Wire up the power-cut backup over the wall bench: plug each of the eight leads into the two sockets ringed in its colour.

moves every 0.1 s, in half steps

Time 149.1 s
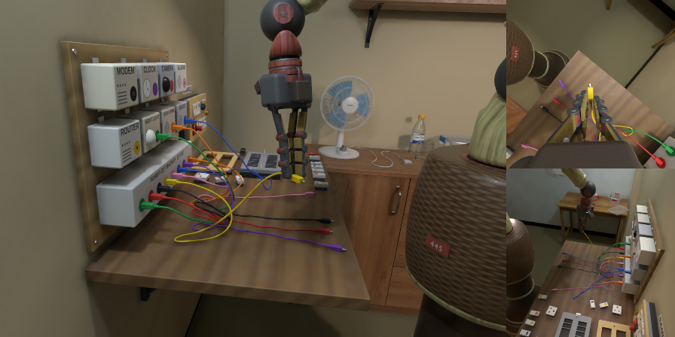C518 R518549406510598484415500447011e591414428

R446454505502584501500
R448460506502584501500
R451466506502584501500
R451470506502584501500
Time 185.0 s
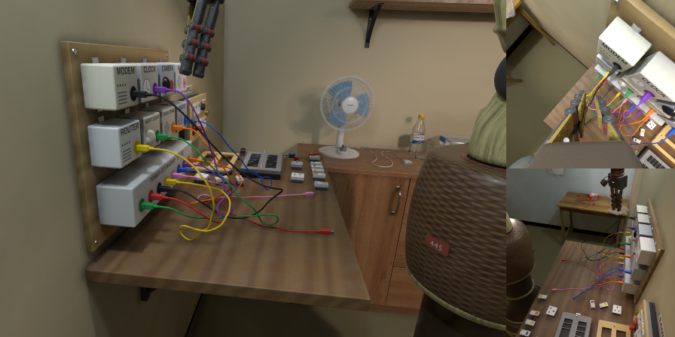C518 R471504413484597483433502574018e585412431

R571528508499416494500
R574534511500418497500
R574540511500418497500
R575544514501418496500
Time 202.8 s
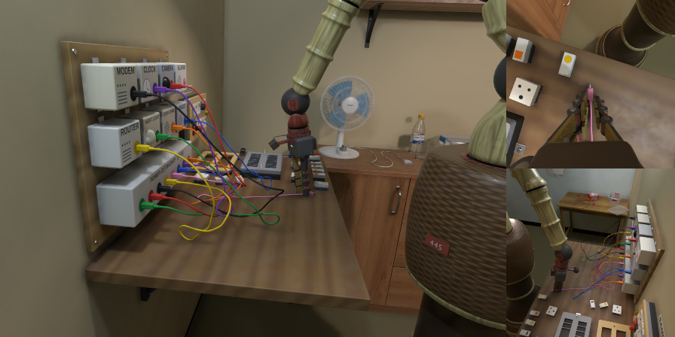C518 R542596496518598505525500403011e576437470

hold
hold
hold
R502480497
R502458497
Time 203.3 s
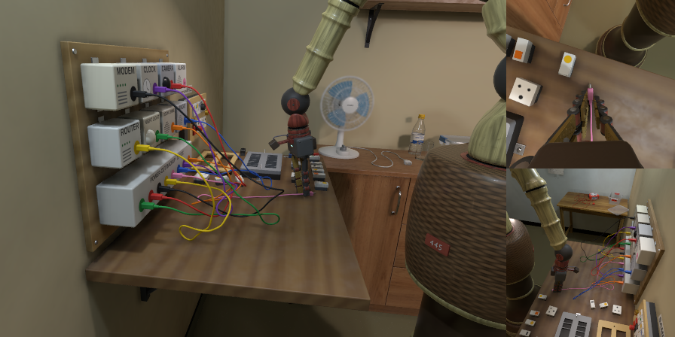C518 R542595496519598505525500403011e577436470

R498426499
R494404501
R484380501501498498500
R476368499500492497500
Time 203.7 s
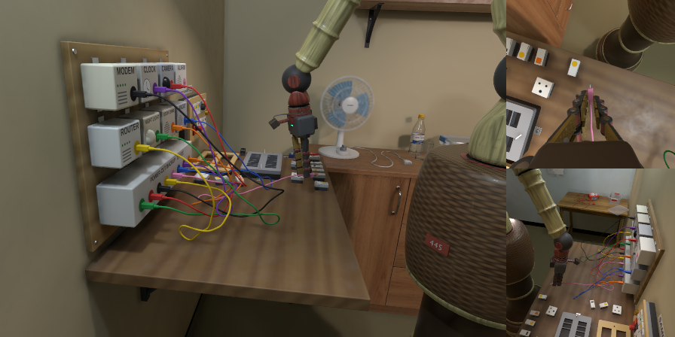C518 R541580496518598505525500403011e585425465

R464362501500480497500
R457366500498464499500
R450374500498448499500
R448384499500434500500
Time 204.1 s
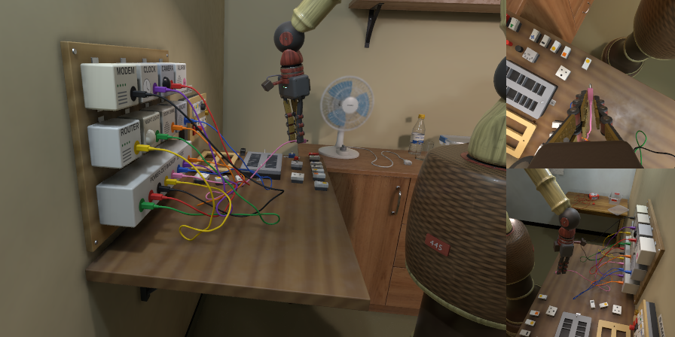C518 R532550496517598509547500412011e594414458

R446398499501426498500
R447410498501420498500
R447422498498418499500
R448432499498416499500
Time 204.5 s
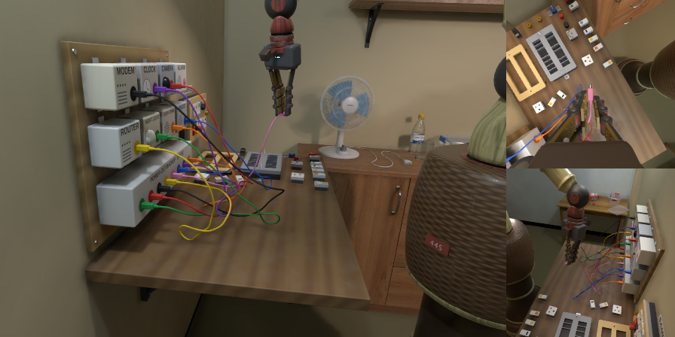C518 R521531496510598517587500451011e598408453

R451442498499416502500
R451448496499414502500
R451452496500414500500
R451456496500414500500
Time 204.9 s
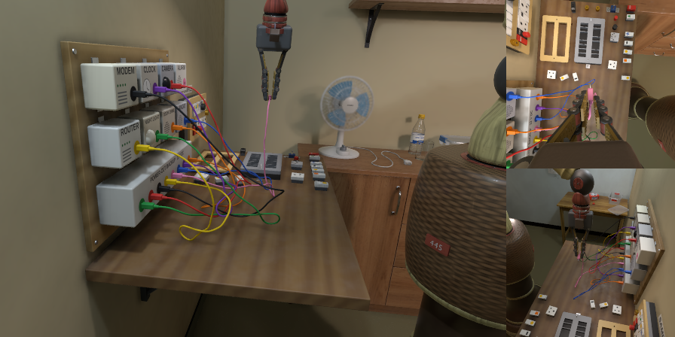C518 R510521495498598519600500510011e600406451

R451464496500414500500
R451466496499414502500
R449472494499414502500
R445472496500412500500
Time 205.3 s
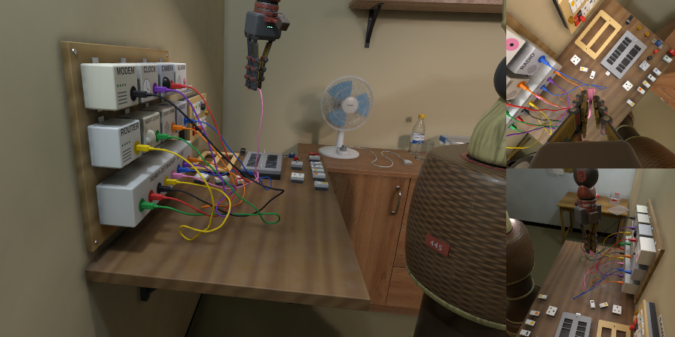C518 R499514495487598515576500565011e599406452

R439478494500412500500
R432484494500416500500
R418492496499426502500
R408498496499438502500
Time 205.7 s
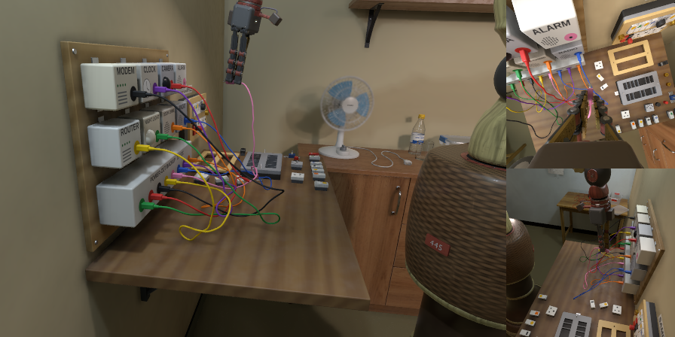C518 R486511494482598507532500595011e590411456

R411504498499462502500
R422506501500484503500
R446504502
R467500500
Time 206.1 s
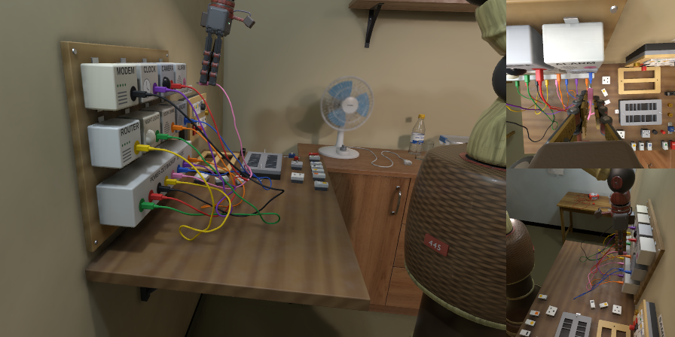C518 R466513494481598501509500600011e577420459

R487496500
hold
hold
hold
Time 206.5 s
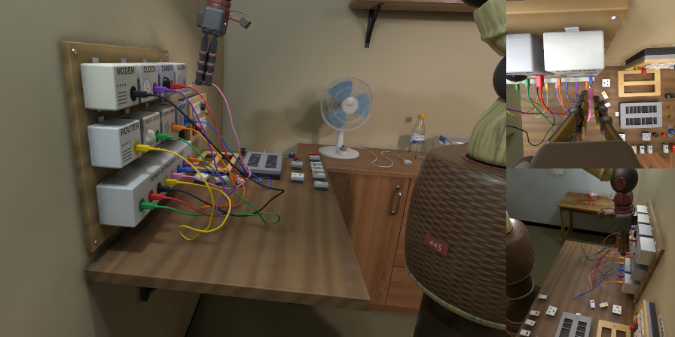C518 R465513494480598502509500600011e576422460

R503498500
hold
hold
hold
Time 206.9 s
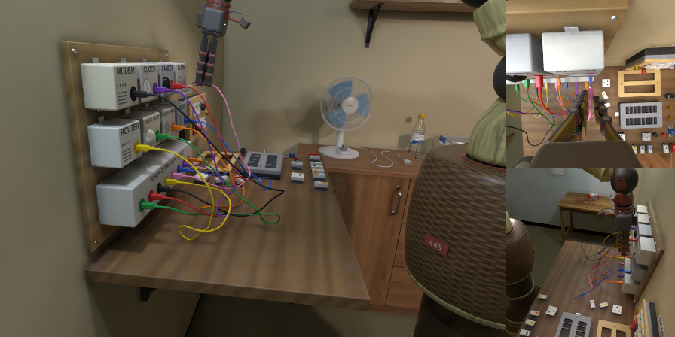C518 R464514495480598502509500600011e576422460

R489496502501498498500
R474496505500496497500
R469498504
R478500503
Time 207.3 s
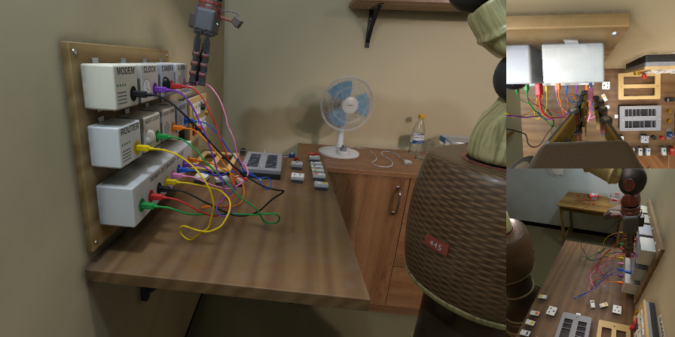C518 R459514496482598501508500600011e571427461

R484496501502500504500
R483492500
R477492500502500507500
R472494501
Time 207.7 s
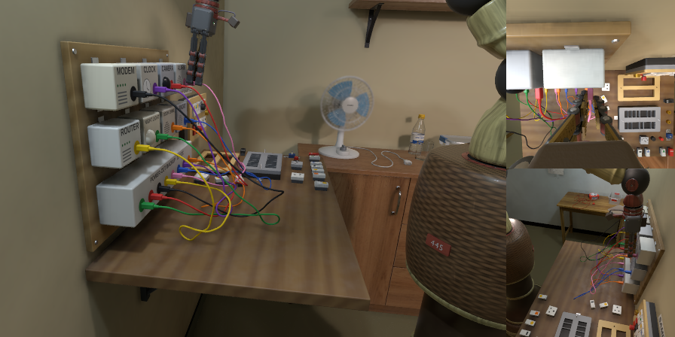C518 R457514496482598501507500600011e568429462

R468494503501500508500
R469492502
R470492503502502511500
R473492502
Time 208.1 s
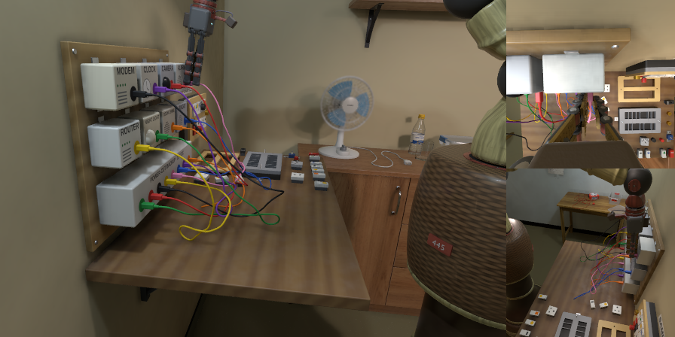C518 R456514496481598501508500600011e565432462

R487494500501500506500
R498494499500500503500
R506496499502500501500
R510496497500500500500
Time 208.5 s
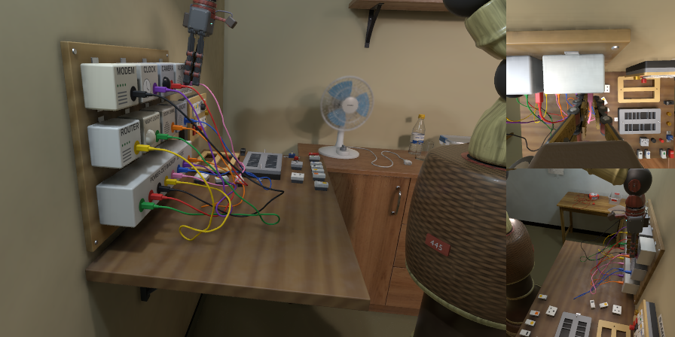C518 R456514496481598502508500600011e567431462

R511496498
hold
hold
R510496497500500500510
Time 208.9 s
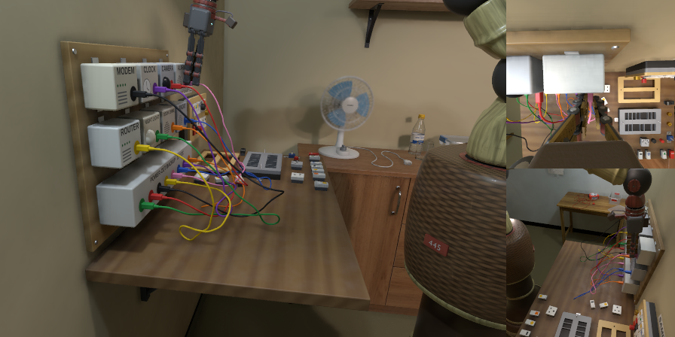C518 R456514496481598501508500600011e568429462

R510496497500500500507
hold
hold
hold
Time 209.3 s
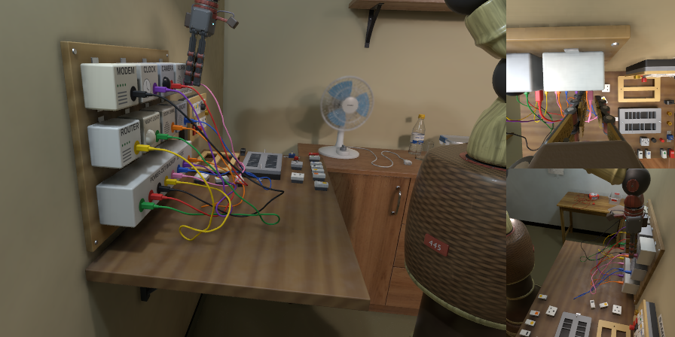C518 R457514496481598501508500600018e569428462

hold
hold
hold
hold
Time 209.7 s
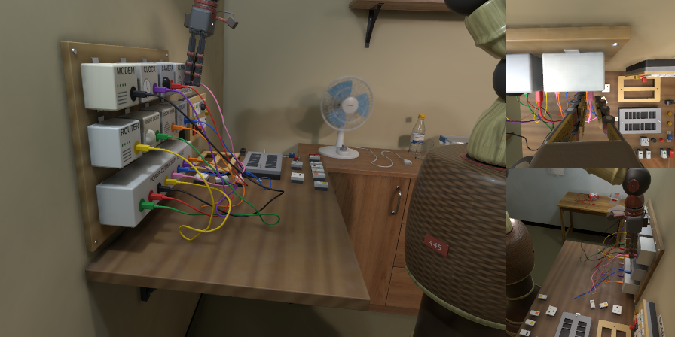C518 R456514496481598501508500600018e568429462

hold
hold
hold
R508480499
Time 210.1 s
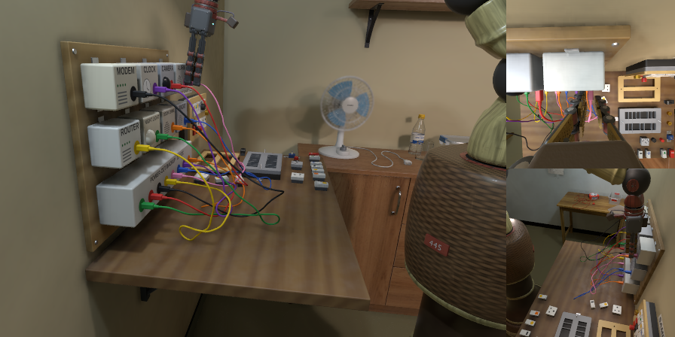C518 R457514496481598501508500600018e569429462

R514462498501500498540
R528438496500500497540
R545428494499500494540
R573428492499500492540
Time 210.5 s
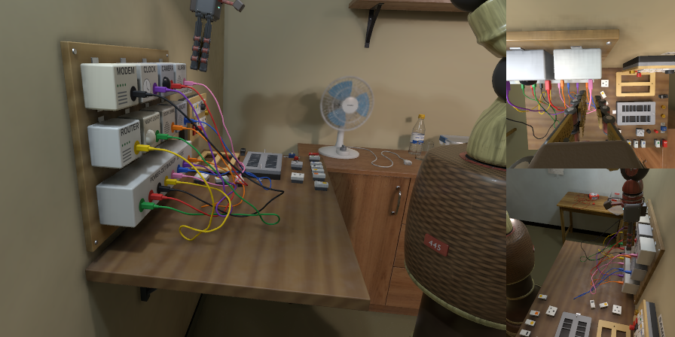C518 R463502495484599501507500600018e573424460

R597440490498500489540
R616458489500500487540
R621474488500500487500
R618488486498500489500
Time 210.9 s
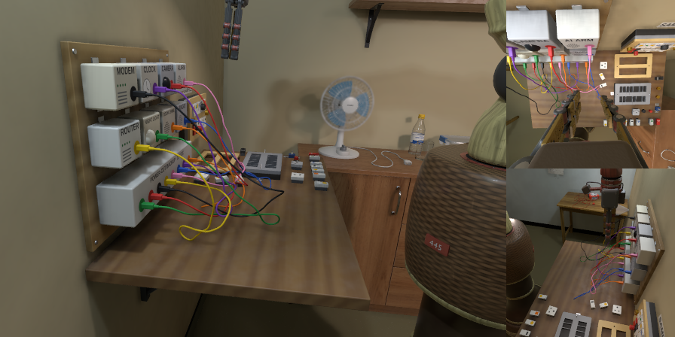C518 R486495493491600501507500600048e588411457

R608494489499500492500
R593498490
R576498492
R556500495500500497500
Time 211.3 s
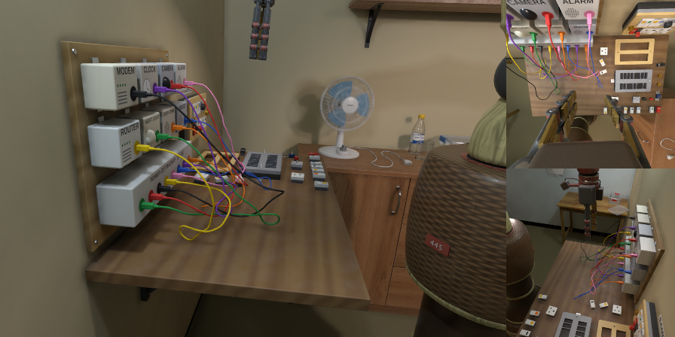C518 R503495491493600501507500600060e602403453

R538498496
R520498497
R508498499500500497500
R504498498
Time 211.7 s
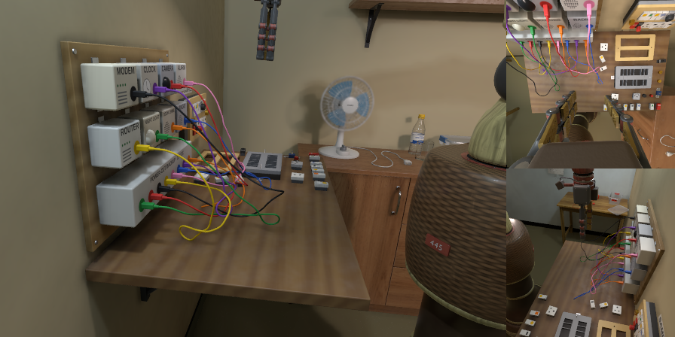C518 R507495491495600500507500600060e605402452

hold
hold
hold
R506494499
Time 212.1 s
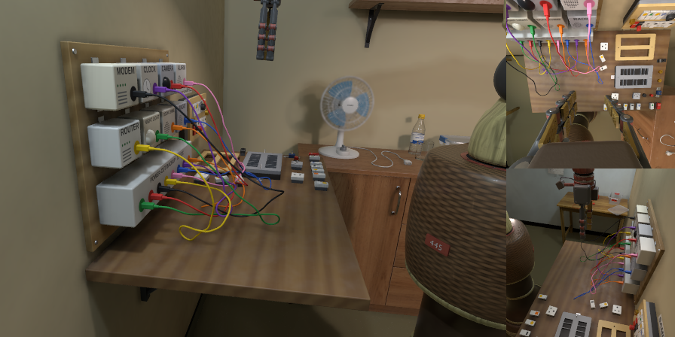C518 R507495491495600500507500600060e605402452

hold
R504496498
hold
hold
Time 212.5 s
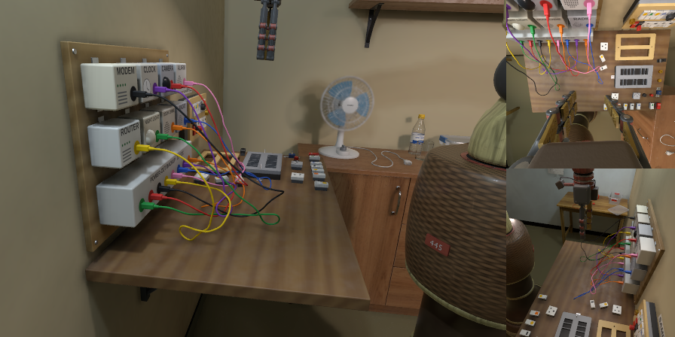C518 R507495491495600500507500600060e605402452

hold
hold
hold
hold
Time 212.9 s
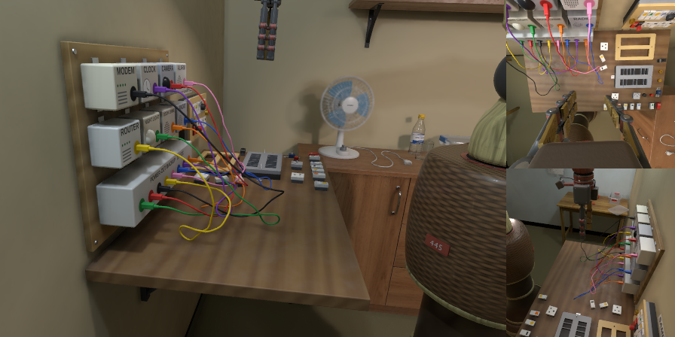C518 R507495491495600500507500600060e605402452

done
